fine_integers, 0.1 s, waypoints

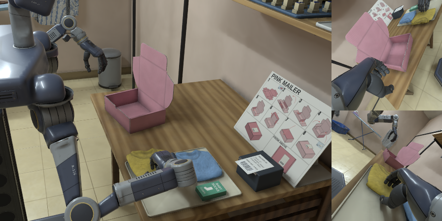R 402 -242 811, 1 40 -91, 2 91 40, 36, tips 15 21 124, 21 72 125, 4 73 126, -12 74 122, -27 75 109. L 312 377 959, -1 0 -100, -85 53 0, 35, tips 15 -22 124, 21 -71 125, 4 -72 125, -12 -72 122, -28 -74 109. Base. Camera 47 -1132 1596, 34 81 -49, 93 -36 5
40198,-24248,81135,300,30703,6484,3613,1483,2147,12392,2110,7245,12546,405,7273,12552,-1203,7369,12193,-2701,7500,10908,31248,37702,95949,15164,-27431,-1,3509,1499,-2151,12436,2100,-7139,12502,392,-7181,12495,-1230,-7169,12182,-2753,-7424,10931,0,0,0

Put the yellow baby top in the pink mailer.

40234,-24357,81650,285,30695,6476,3565,1437,2129,12386,2107,7308,12541,401,7265,12577,-1205,7360,12194,-2706,7483,10908,31275,37683,95941,15002,-27495,-9,3555,1488,-2160,12435,2081,-7181,12520,389,-7179,12499,-1278,-7149,12158,-2751,-7408,10928,-34,18,0
